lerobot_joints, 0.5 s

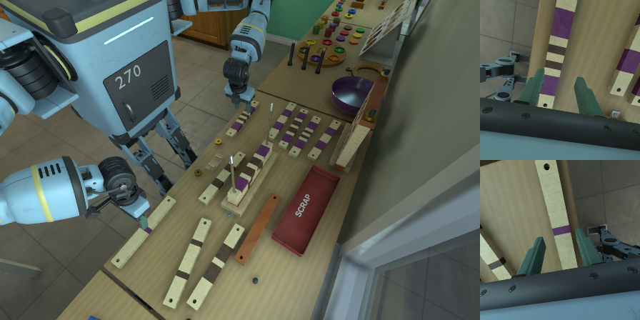R joints 100 68 -122 131 62 -77 -20, 294 -347 86, 0 -21 -98, -100 0 1, 48. L joints 105 45 -124 127 71 -76 -3, 320 246 94, 0 20 -98, 100 2 0, 48. Torso joints 501. Base. Camera 700 -384 733, -31 49 -81, 86 51 -2
{"right_j1.pos": 100.4, "right_j2.pos": 67.8, "right_j3.pos": -121.9, "right_j4.pos": 131.1, "right_j5.pos": 62.4, "right_j6.pos": -77.4, "right_j7.pos": -20.2, "right_grip.pos": 44, "left_j1.pos": 104.9, "left_j2.pos": 45.5, "left_j3.pos": -123.9, "left_j4.pos": 127.3, "left_j5.pos": 70.7, "left_j6.pos": -75.7, "left_j7.pos": -2.9, "left_grip.pos": 44, "t1.pos": 501.2, "forward.pos": 0.0, "left.pos": 0.0, "turn_left.pos": 0.0}

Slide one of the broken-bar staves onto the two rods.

{"right_j1.pos": 100.4, "right_j2.pos": 67.7, "right_j3.pos": -121.9, "right_j4.pos": 131.1, "right_j5.pos": 62.4, "right_j6.pos": -77.4, "right_j7.pos": -20.1, "right_grip.pos": 44, "left_j1.pos": 104.3, "left_j2.pos": 49.9, "left_j3.pos": -126.1, "left_j4.pos": 129.2, "left_j5.pos": 67.3, "left_j6.pos": -75.0, "left_j7.pos": -4.3, "left_grip.pos": 44, "t1.pos": 501.2, "forward.pos": -0.2, "left.pos": -0.2, "turn_left.pos": 0.0}
